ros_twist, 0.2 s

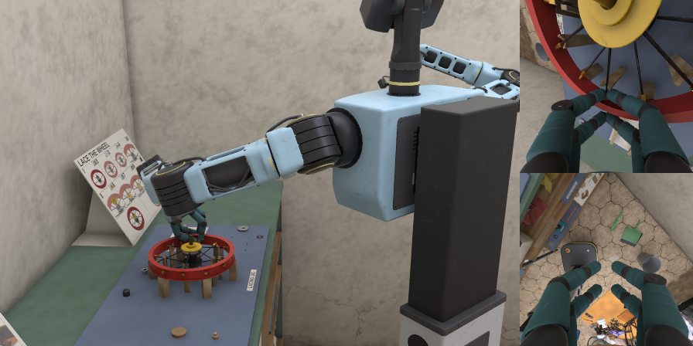R 332 -340 333, 0 0 -100, 1 -100 0, 13, tips 19 -14 131, 19 15 131, -19 15 131, -19 -14 131. L 517 247 87, -8 -46 -88, 47 76 -44, 0, tips 19 7 130, 19 -8 130, -19 -5 129, -19 5 129. Base. Camera -688 904 683, 77 -56 -30, -59 -81 -2

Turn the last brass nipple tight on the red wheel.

right_twist: {linear: {x: 0.000, y: 0.000, z: 0.000}, angular: {x: 0.00, y: 0.00, z: 0.00}}
right_gripper: {position: 0.013}
right_thumb: {thumb_x: 0.000, thumb_y: 0.000, thumb_z: 0.000}
right_index: {index_x: 0.000, index_y: 0.000, index_z: 0.000}
right_middle: {middle_x: 0.000, middle_y: 0.000, middle_z: 0.000}
right_ring: {ring_x: 0.000, ring_y: 0.000, ring_z: 0.000}
left_twist: {linear: {x: 0.004, y: 0.011, z: -0.010}, angular: {x: -0.67, y: 0.67, z: 0.27}}
left_gripper: {position: 0.001}
left_thumb: {thumb_x: 0.000, thumb_y: 0.000, thumb_z: 0.000}
left_index: {index_x: 0.000, index_y: 0.000, index_z: 0.000}
left_middle: {middle_x: 0.000, middle_y: 0.000, middle_z: 0.000}
left_ring: {ring_x: 0.000, ring_y: 0.000, ring_z: 0.000}
cmd_vel: {linear: {x: 0.000, y: 0.000}, angular: {z: 0.00}}
